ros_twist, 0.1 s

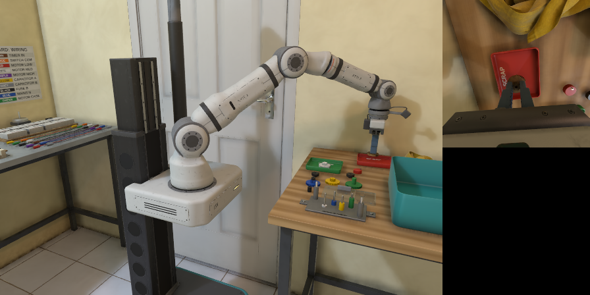R 597 433 873, -1 0 -100, 1 -100 0, 13. Base. Camera 594 -821 1236, -44 85 -29, 89 45 -2

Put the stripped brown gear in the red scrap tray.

twist: {linear: {x: -0.009, y: -0.003, z: -0.090}, angular: {x: 0.00, y: 0.00, z: 0.00}}
gripper: {position: 0.000}
cmd_vel: {linear: {x: 0.000, y: 0.000}, angular: {z: 0.00}}
